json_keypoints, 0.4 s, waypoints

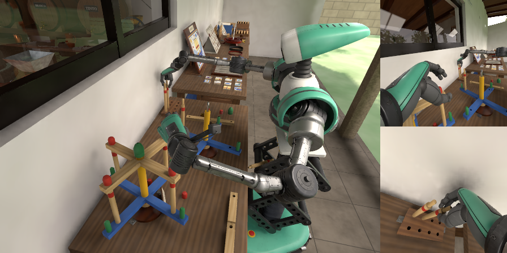R 736 -298 189, 0 0 -100, 98 -18 -1, 12, tips 15 33 124, 24 61 125, 6 60 125, -10 40 66, -21 39 59. L 467 385 355, -1 -76 -65, -68 48 -56, 46, tips 15 -17 124, 24 -77 126, 6 -78 125, -10 -40 66, -22 -39 59. Base. Camera 317 978 774, 17 -81 -56, -98 -22 2
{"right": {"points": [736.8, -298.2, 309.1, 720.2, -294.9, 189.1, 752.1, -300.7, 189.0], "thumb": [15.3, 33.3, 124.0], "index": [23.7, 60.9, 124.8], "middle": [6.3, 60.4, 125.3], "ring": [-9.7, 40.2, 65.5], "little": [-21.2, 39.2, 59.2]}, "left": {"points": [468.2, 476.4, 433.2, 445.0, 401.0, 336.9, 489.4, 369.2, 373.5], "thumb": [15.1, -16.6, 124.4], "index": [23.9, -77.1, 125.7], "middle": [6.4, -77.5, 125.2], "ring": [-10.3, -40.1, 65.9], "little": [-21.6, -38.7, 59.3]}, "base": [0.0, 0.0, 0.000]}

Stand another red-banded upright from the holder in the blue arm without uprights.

{"right": {"points": [736.3, -298.0, 327.2, 725.9, -295.8, 207.3, 745.6, -299.4, 207.2], "thumb": [16.3, 44.5, 120.4], "index": [22.6, 55.0, 123.0], "middle": [6.3, 54.5, 122.6], "ring": [-9.7, 40.1, 61.3], "little": [-20.0, 39.2, 55.1]}, "left": {"points": [468.2, 476.5, 433.2, 445.0, 401.0, 337.0, 489.2, 369.4, 373.5], "ring": [-10.4, -40.3, 65.9], "little": [-21.3, -38.4, 59.3]}, "base": [-0.1, 0.0, 0.000]}
